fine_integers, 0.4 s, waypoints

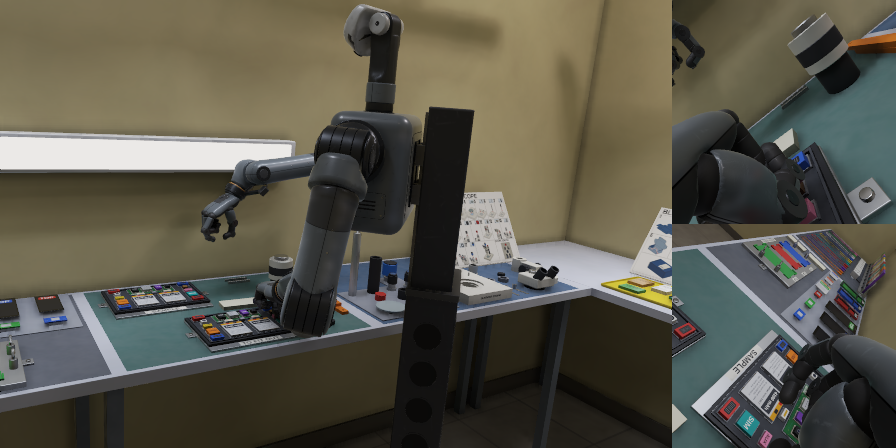R 515 -211 171, 0 0 -100, 59 81 0, 16, tips 17 24 107, 26 69 109, 6 44 74, -13 40 67. L 317 -114 15, 28 -27 -92, -66 64 -39, 0, tips 36 -63 79, 21 -15 91, 6 -44 75, -13 -40 67. Base. Camera -150 1271 588, 21 -96 -21, -97 -23 8
51522,-21106,17141,9780,29846,13,1622,1741,2366,10740,2597,6898,10927,560,4377,7440,-1308,3997,6674,31700,-11386,1459,-11444,27071,-5443,0,3564,-6302,7936,2135,-1462,9107,560,-4376,7509,-1309,-4002,6662,0,0,0

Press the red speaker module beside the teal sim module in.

51510,-21060,17152,9779,29844,8,1618,1652,2265,10687,2659,6898,10924,560,4337,7401,-1323,3996,6685,30653,-10357,4046,-11622,26964,-5441,0,2761,-4202,8832,2384,-4976,11691,560,-4415,7529,-1307,-4003,6653,-3,0,-5
